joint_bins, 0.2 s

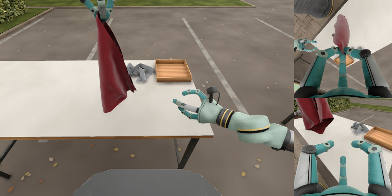R joints 51 66 -71 135 18 -29 -173, 483 -135 1001, 68 68 -25, 52 -70 -49, 52, tips 0 -34 146, 29 17 146, -29 17 146. L joints 131 11 -110 48 -108 140 61, 552 127 1282, 0 1 -100, 18 98 1, 0, tips 0 10 145, 7 -5 144, -4 -4 144. Torso joints 360. Base. Head 0 45. Camera 107 -1 1397, 71 0 -71, 0 -100 0

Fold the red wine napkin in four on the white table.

128 128 128 128 128 128 128 94 128 128 128 128 128 128 128 128 128 128 128 128 130 129 127 121 0 128 128 128 128 128 128 128 128 128 128 128 128 128 128 128
